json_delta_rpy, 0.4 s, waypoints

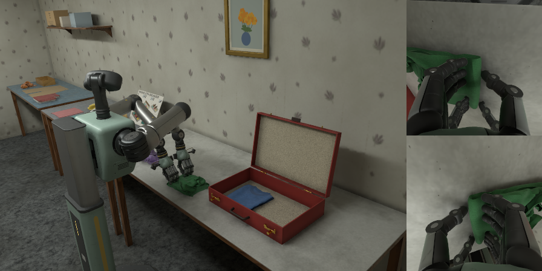R 496 9 23, -8 -27 -96, 0 -96 27, 26, tips 0 -21 144, 23 22 146, 0 22 147, -23 22 146. L 388 2 23, 8 -28 -96, 2 96 -27, 26, tips 0 22 144, 23 -21 147, 0 -22 147, -23 -22 147. Base. Camera -543 -1434 949, 59 72 -36, 75 -65 -6

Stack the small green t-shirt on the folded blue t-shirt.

{"right": {"position": {"x": -0.1, "y": -5.4, "z": -3.5}, "rotation": {"roll": -0.3, "pitch": 0.2, "yaw": 0.0}, "grip": 0.15, "thumb": {"thumb_x": 0.0, "thumb_y": 1.6, "thumb_z": 1.0}, "index": {"index_x": 0.0, "index_y": -4.1, "index_z": 0.1}, "middle": {"middle_x": 0.0, "middle_y": -3.9, "middle_z": 0.1}, "ring": {"ring_x": 0.0, "ring_y": -4.0, "ring_z": 0.1}}, "left": {"position": {"x": -1.0, "y": -4.2, "z": -4.1}, "rotation": {"roll": -0.2, "pitch": 0.2, "yaw": 0.0}, "grip": 0.11, "thumb": {"thumb_x": 0.0, "thumb_y": -5.7, "thumb_z": 0.9}, "index": {"index_x": 0.0, "index_y": 6.7, "index_z": 0.1}, "middle": {"middle_x": 0.0, "middle_y": 7.6, "middle_z": 0.1}, "ring": {"ring_x": 0.0, "ring_y": 7.8, "ring_z": 0.1}}, "base": {"forward": 0.1, "left": -0.1, "turn_left": 0.0}}
